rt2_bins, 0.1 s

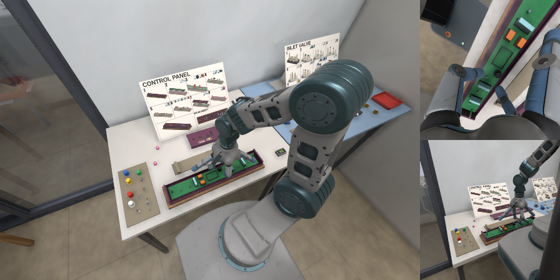R 336 -67 87, 0 1 -100, 97 -22 0, 40, tips 0 -30 157, 124 0 138, 0 30 158, -124 0 138. Base. Head -23 52. Camera 9 134 759, 56 -24 -79, -39 -92 0

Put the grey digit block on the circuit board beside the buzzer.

0 128 109 128 128 128 124 191 128 128 128 128 128 128 128 128 128 128 128 128 128 128 128 128 128
